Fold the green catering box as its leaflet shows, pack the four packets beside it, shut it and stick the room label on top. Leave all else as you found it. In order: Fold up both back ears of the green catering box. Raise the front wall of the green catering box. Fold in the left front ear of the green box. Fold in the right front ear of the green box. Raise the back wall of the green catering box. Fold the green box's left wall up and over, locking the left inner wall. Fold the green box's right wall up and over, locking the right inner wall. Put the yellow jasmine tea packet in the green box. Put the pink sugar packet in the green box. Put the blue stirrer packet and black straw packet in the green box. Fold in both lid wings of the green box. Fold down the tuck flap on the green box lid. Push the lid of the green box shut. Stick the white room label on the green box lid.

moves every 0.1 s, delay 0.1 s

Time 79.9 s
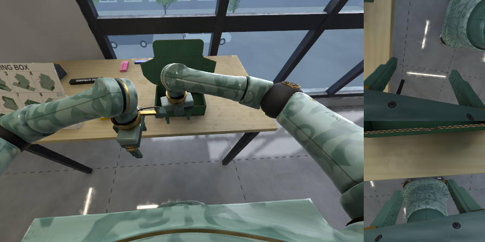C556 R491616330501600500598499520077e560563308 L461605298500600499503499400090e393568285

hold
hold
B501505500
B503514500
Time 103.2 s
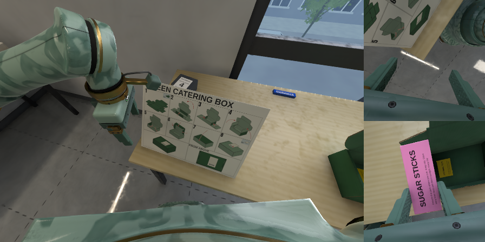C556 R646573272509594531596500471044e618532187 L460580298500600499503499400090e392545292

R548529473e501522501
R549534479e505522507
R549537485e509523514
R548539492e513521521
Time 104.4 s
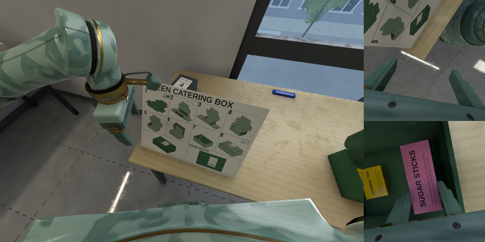C555 R694620260510595531595500470044e627556207 L460580298500600500503500400090e392545292

R500533500
R499526499
R499518499
R500509499
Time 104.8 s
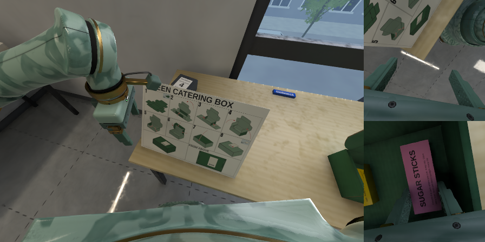C556 R694634260510595531595500470044e627562211 L460580298500600500503500400090e392545292

R500502499500500500512
hold
hold
hold
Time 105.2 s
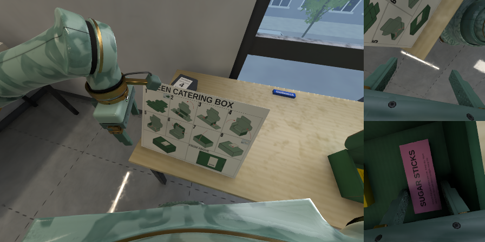C556 R694637260510595531595500469056e626563212 L460580298500600499503500400090e392545292

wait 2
R500476500
R501452500e501480484
R500443500e501479485
R496448501500499500500
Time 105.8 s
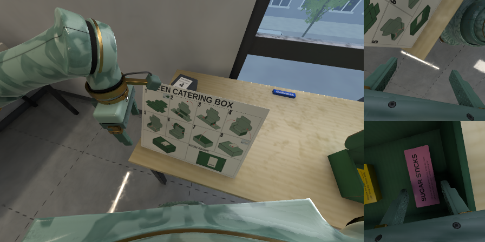C556 R694627260510595531595500470056e627559208 L460580298500600499503499400090e392545292

R475468505500494500500
R452489509499489500500
R440498511499486501500e485500471
R438499513499485501500e487501477
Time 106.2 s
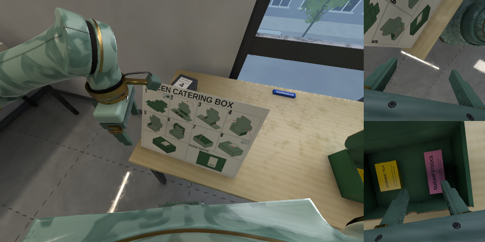C556 R683613262508595531597499478056e624553198 L460580298500600499503499400090e392545292

R439499516499484501500e490497482
R440498518499483501500e494496489
R441497520499483501500e498495496
R442497522498483501500e502495501
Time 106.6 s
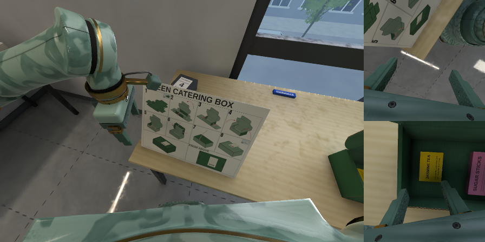C556 R657612268501596530600499501056e619552190 L460580298500600499503499400090e392545292

R442497526498483501500e507496509
R444497529499482501500e511496516
R446496531499482501500e515496524
R447496533498482501500e519494534
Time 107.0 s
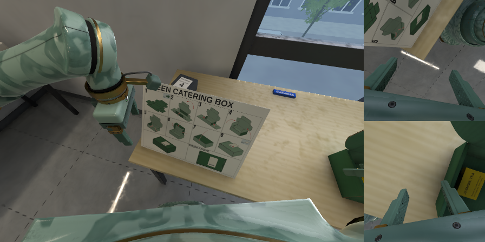C556 R633610279494596526597499526056e622550193 L460580298500600499503499400090e392545292

R450497537498482500500e522492544
R452497540499481500500e519493552
R455498542499481500500
R458498544499482500500
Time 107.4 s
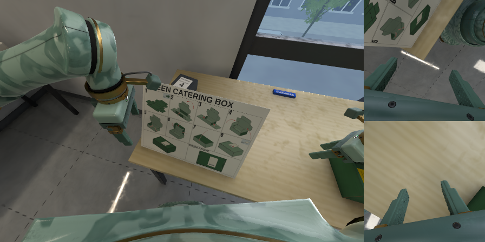C556 R611609294488597521586500551056e631547212 L460580298500600499503499400090e392545292

R461500547499482500500
R464502549499482499500
R468503551500482499500
R471504552500482499500
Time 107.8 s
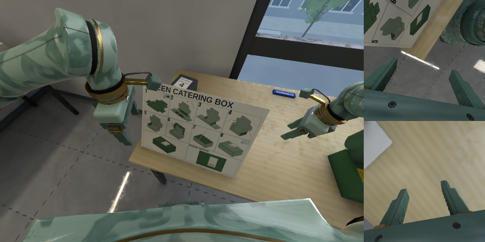C556 R594610314484598514569500572056e634540242 L460580298500600500503500400090e392545292

R474506554500483499500e478488566
R477508555500483499500
R481509556500483499500
R483512557500484499500
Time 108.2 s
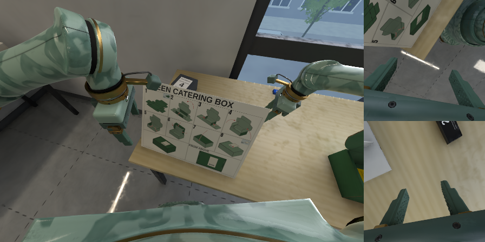C556 R583612337483598509548500588056e625535271 L460580298500600500503500400090e392545292

R486514557500485498500
R489514553500486498500
R494508533501491499500
R499502512
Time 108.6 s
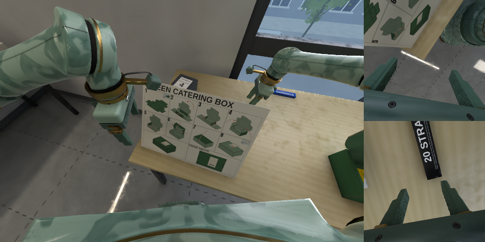C556 R576618361483599503526502596056e606540294 L460580298500600500503500400090e392545292

hold
hold
hold
hold
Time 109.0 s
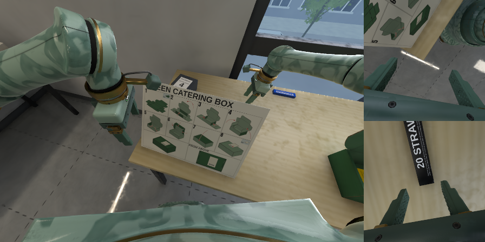C556 R575619364483599504524500597056e604542296 L460580298500600500503500400090e392545292

hold
R501499500
hold
hold
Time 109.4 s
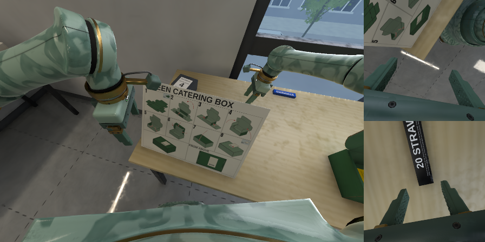C556 R576619364483599504524500597056e604542296 L460580298500600499503499400090e392545292

hold
R480508504
R461516508e475507517
R453519510e469509519
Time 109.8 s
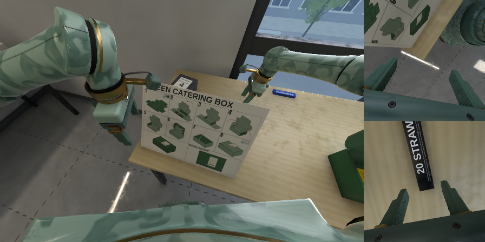C556 R570621366483598504524500597056e601543297 L460580298500600500503500400090e392545292

R457520509e468512517
R469527506e472517511
R482531503e478521507
R492525501e487517503
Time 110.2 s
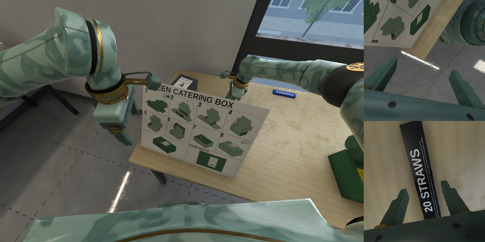C556 R554632369483599503524501597056e588548304 L460580298500600500503500400090e392545292

R497514501e493510501
R499505500e497504500
R500501499
hold
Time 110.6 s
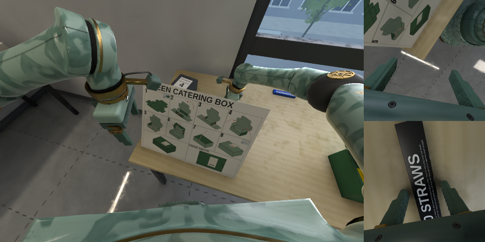C556 R553638369483599504524500597056e584553305 L460580298500600500503500400090e392545292

R501500500500500500497
hold
hold
R499499499500500500497
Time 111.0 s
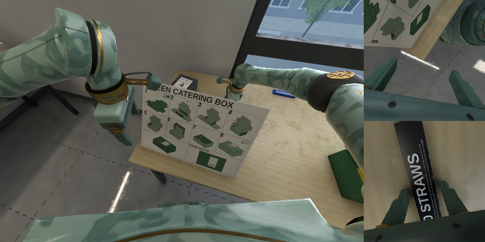C556 R553638369483599504524500597053e584554305 L460580298500600499503499400090e392545292

hold
R500499500500500500497
hold
R500499499500500500497
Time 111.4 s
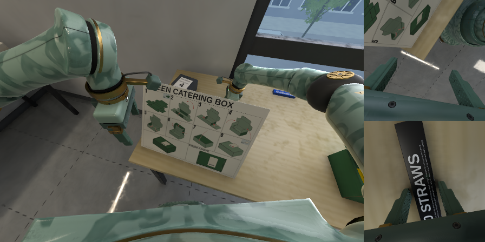C556 R553638369483599504524500597047e584554305 L460580298500600499503499400090e392545292

hold
R500499500501500500497
hold
R501500500500500500497
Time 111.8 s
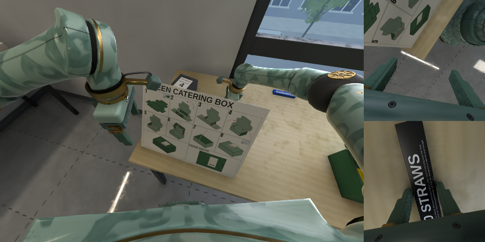C556 R553638369483598504524500597041e584553305 L460580298500600499503499400090e392545292

hold
R500500499500500500497
hold
R500499499500500500497
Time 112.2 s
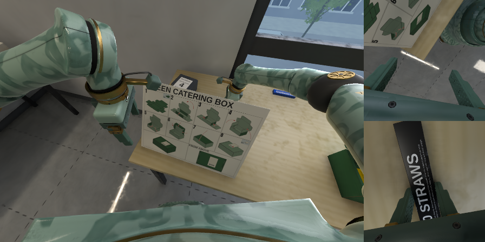C556 R553638369483599504524500597036e584554305 L460580298500600499503499400090e392545292

hold
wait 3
R501475500 L477488502501493500500
R500452498 L453477504502487500496e459473468
R487444491 L442474504503484500500
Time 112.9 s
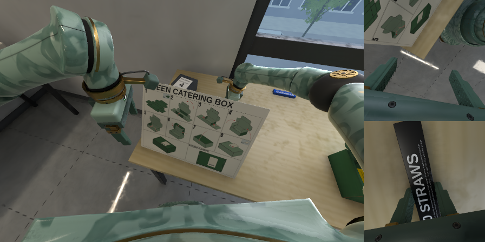C556 R553634369483599504524500597035e586551304 L457578298500600500507500400090e388543289

R473448483e510463498 L441477504503483501493
R467451480e505463498 L440481506502483501500
R466451479e501466498 L440485507502483501496
R465451479500500501500e497468499 L438488506502483502500
